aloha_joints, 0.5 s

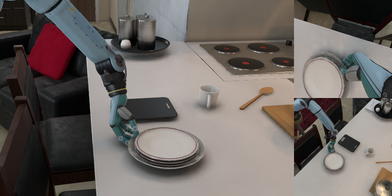R joints 50 41 10 99 -56 42 -117, 610 -601 43, 16 -85 -50, -51 36 -78, 9, tips 20 55 118, 21 83 125, 4 76 125, -12 67 122, -27 57 109. Torso joints 644. Camera -237 -1183 628, 76 50 -41, 56 -83 3
[0.872, 0.722, 0.173, 1.734, -0.982, 0.740, -2.048, 0.09, 0.020, 0.055, 0.118, 0.021, 0.083, 0.125, 0.004, 0.076, 0.125, -0.012, 0.067, 0.122, -0.027, 0.057, 0.109, 0.644]

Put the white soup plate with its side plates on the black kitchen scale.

[0.872, 0.734, 0.170, 1.727, -0.986, 0.735, -2.047, 0.00, 0.020, 0.068, 0.108, 0.022, 0.079, 0.126, 0.003, 0.071, 0.126, -0.012, 0.067, 0.122, -0.027, 0.057, 0.109, 0.644]
